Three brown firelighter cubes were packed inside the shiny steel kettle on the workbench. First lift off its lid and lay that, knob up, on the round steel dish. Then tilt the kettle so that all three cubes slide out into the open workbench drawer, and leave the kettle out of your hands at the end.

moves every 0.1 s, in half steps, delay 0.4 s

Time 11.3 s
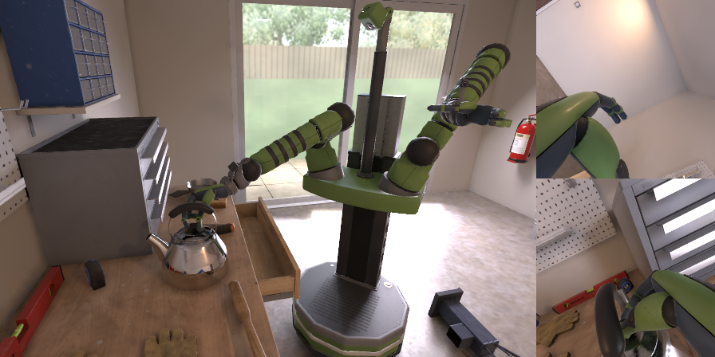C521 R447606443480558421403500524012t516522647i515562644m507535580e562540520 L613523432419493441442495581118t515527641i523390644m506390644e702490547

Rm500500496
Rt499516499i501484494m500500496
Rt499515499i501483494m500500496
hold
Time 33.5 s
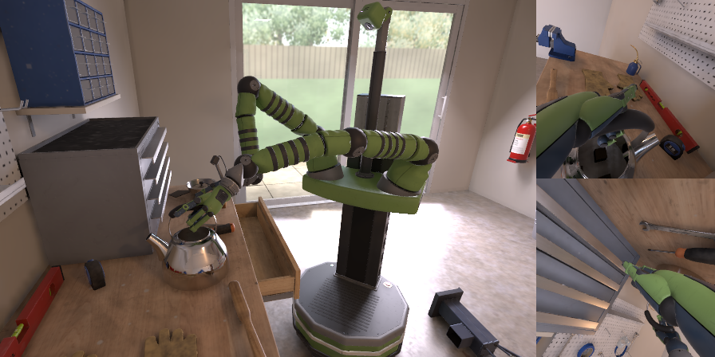C521 R443591511452432445457573447031t562622585i527662612m504674619e479522588 L438606446421561498489490599000t574388591i522456580m505457583e571558504

hold
Li500500498
Lm500500498
Li500500497
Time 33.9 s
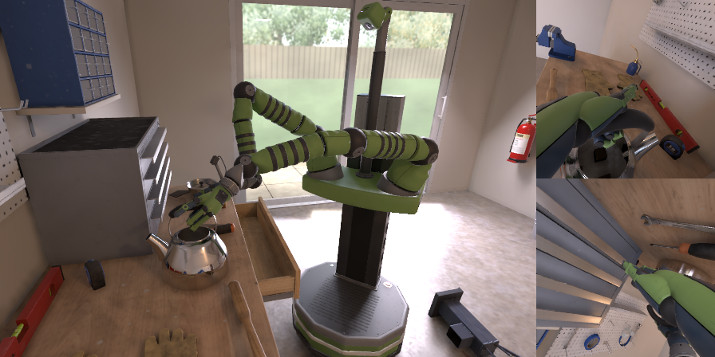C521 R443590512455427449456568442031t562622585i527662612m504674619e475526589 L438606446421561498489490599000t574388591i522457576m505458576e571559504

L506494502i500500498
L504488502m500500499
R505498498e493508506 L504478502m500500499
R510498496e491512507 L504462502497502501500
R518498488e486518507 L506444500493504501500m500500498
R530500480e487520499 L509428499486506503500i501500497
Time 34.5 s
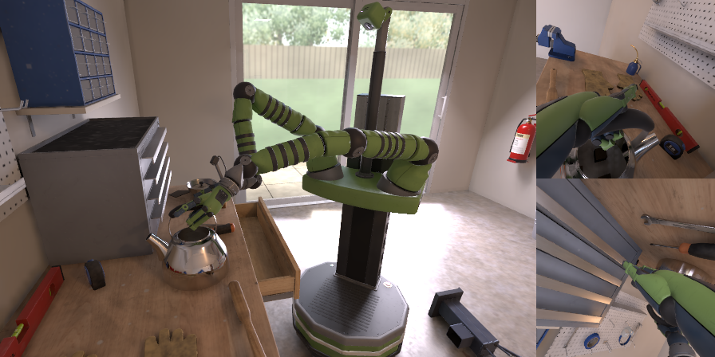C521 R443590512455427449456568442031t562622585i527662612m504674619e475526589 L438606446421561498490490599000t574389591i521457576m505458572e571559504

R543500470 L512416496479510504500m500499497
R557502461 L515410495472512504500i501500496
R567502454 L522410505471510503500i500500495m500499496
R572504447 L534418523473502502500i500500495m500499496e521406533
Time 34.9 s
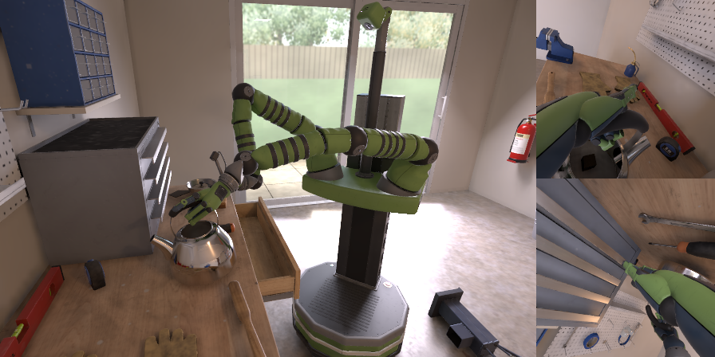C521 R445591510455427449456568442031t562622585i527662612m504674619e474527590 L438601446420560498491491599000t574388591i521457576m505458571e571557504

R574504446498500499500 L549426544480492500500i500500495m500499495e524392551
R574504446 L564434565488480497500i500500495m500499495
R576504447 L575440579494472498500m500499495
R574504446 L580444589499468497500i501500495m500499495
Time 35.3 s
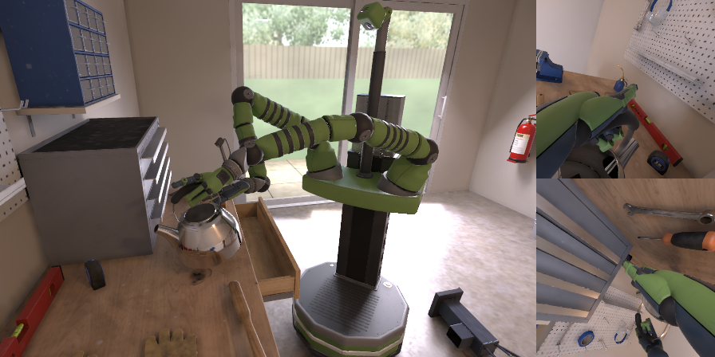C521 R453591503455427449456568442031t562622585i527662612m504674619e473531586 L439587445418557494497506600000t574389591i522458574m505458568e575546504

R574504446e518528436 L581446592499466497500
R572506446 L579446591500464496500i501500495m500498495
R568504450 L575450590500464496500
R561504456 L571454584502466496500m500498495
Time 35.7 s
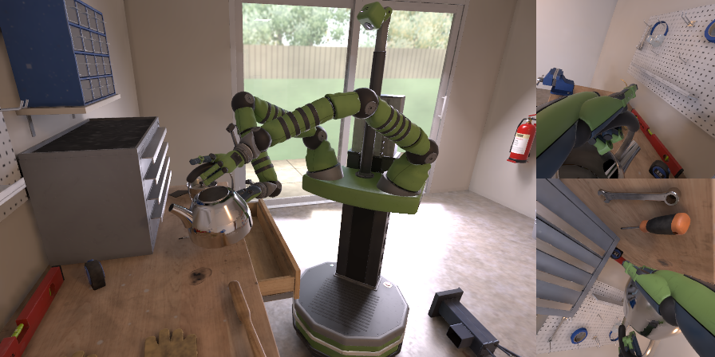C521 R465592494455427449456568441031t562622585i527662612m504674619e474535577 L449577455419555481486513598000t574389591i521459572m505459565e580527514

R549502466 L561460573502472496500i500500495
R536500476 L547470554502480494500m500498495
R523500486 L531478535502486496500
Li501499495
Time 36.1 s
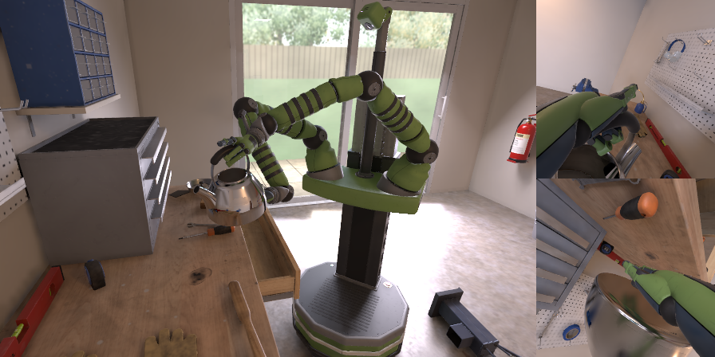C521 R475593486455427449456568441031t562622585i527662612m504674619e477540566 L460569467423554467470514594000t574389591i522460571m505460564e586514525

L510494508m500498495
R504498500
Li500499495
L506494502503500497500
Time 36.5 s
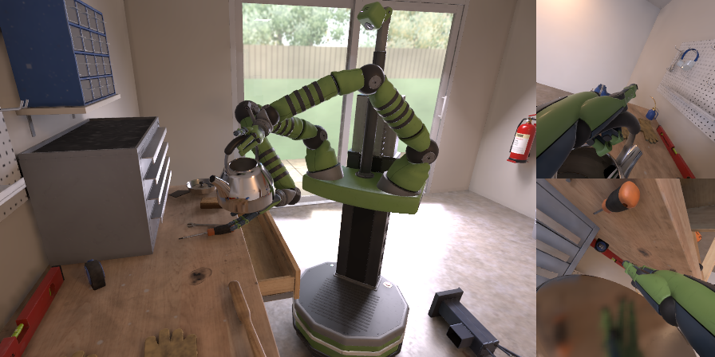C521 R482594481455427449456568441031t562622585i527662612m504674619e479543561 L469564477428555457457514589000t574389591i521461571m505460563e589508531

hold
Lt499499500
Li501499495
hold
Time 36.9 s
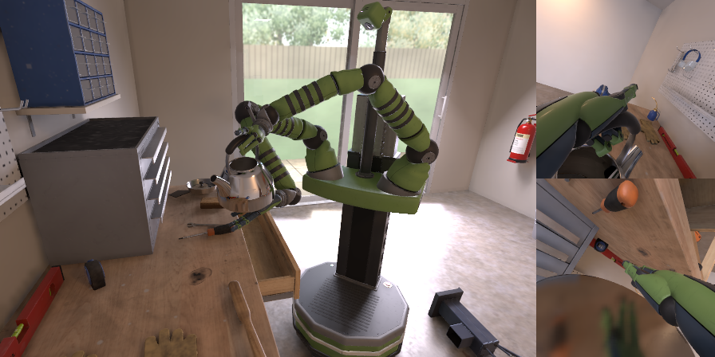C521 R482594481455427449456568441031t562622585i527662612m504674619e479543560 L470564477429555456456514589000t574389591i522461570m505461563e589508532

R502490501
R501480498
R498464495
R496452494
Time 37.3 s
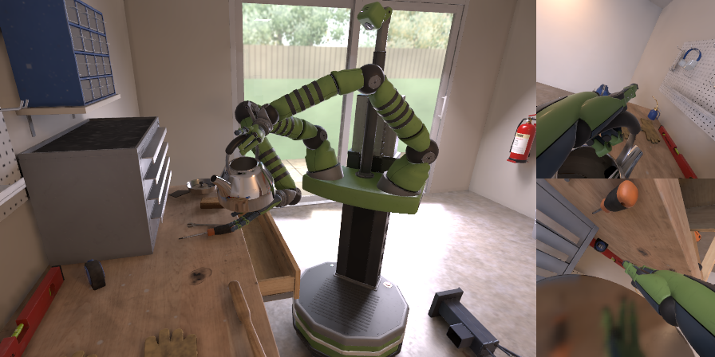C521 R482594481455427449456568441031t562622585i527662612m504674619e479543560 L470564477429556457456513589000t575389591i521462570m505461563e589508532

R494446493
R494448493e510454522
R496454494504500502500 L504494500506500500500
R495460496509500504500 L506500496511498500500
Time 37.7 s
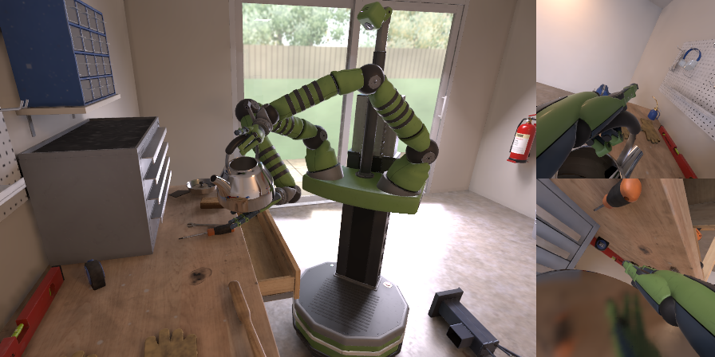C521 R482591480455427449456568441031t562622585i527662612m504674619e479541561 L470564477429556457456513589000t575389591i522462570m505461563e589508532

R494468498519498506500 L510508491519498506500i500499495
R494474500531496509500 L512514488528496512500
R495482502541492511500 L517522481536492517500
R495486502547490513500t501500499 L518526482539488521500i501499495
